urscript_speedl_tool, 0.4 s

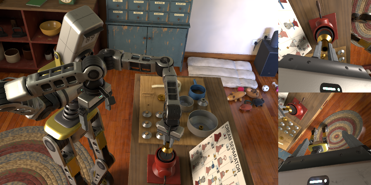R -119 706 675, 0 100 0, -58 0 -82, 110. L 177 1036 828, 0 100 0, -87 0 50, 20. Base. Camera 2036, 3 66 75, 100 -4 0

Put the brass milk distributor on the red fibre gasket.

speedl(in_tool([0.000, 0.000, 0.000, 0.00, 0.00, 0.00]), a=5) # right
rq_move(0) # right
speedl(in_tool([-0.001, 0.001, 0.110, 0.00, 0.00, 0.00]), a=5) # left
rq_move(224) # left
set_base([0.000, 0.000, 0.000])
